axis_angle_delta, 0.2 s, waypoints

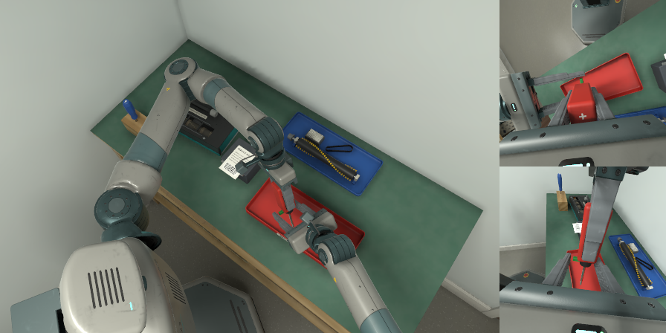R 473 174 216, -16 75 -64, 98 21 0, 59. L 478 191 252, 7 -34 -94, -19 92 -35, 42. Base. Camera 303 -175 1297, 10 43 -89, 93 -36 -7

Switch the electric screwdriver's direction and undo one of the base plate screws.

right position: 0.2 -1.0 0.8; rotation: -0.69 -0.72 0.04 0.2; gripper: 7.2
left position: 0.0 0.1 0.1; rotation: 0.61 -0.02 0.79 1.0; gripper: 3.2
base: 0.0 0.0 0.0
